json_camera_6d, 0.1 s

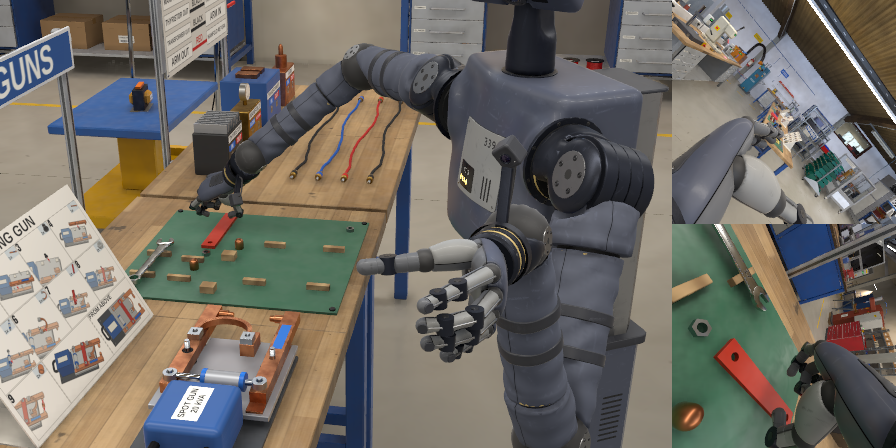R -269 -16 2072, 8 63 78, -99 -6 15, 27, tips 16 18 106, 17 75 108, 6 44 74, -10 40 66, -21 39 59. L 54 56 782, -92 14 -37, -40 -27 88, 96, tips 15 12 123, 21 -106 124, 4 -106 125, -13 -107 122, -28 -104 102. Base. Camera 872, -1 -91 -41
{"right": {"position": [-0.269, -0.016, 2.072], "rotation": [-0.136, 0.777, -0.614, -0.987, -0.055, 0.148], "gripper": 0.027, "thumb": [0.016, 0.018, 0.106], "index": [0.017, 0.075, 0.108], "middle": [0.006, 0.044, 0.074], "ring": [-0.010, 0.040, 0.066], "little": [-0.021, 0.039, 0.059]}, "left": {"position": [0.054, 0.056, 0.782], "rotation": [-0.017, -0.953, -0.303, -0.397, -0.272, 0.877], "gripper": 0.096, "thumb": [0.015, 0.012, 0.123], "index": [0.021, -0.106, 0.124], "middle": [0.004, -0.106, 0.125], "ring": [-0.013, -0.107, 0.122], "little": [-0.028, -0.104, 0.102]}, "base": [0.000, 0.000, 0.000]}

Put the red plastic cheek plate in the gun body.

{"right": {"position": [-0.271, -0.018, 2.081], "rotation": [-0.162, 0.781, -0.603, -0.982, -0.069, 0.174], "gripper": 0.027, "thumb": [0.016, 0.018, 0.106], "index": [0.017, 0.076, 0.108], "middle": [0.006, 0.044, 0.075], "ring": [-0.010, 0.040, 0.066], "little": [-0.021, 0.039, 0.059]}, "left": {"position": [0.055, 0.056, 0.782], "rotation": [-0.017, -0.953, -0.303, -0.397, -0.272, 0.876], "gripper": 0.096, "thumb": [0.015, 0.012, 0.123], "index": [0.021, -0.106, 0.124], "middle": [0.004, -0.106, 0.125], "ring": [-0.013, -0.107, 0.122], "little": [-0.028, -0.104, 0.102]}, "base": [0.000, 0.000, 0.000]}
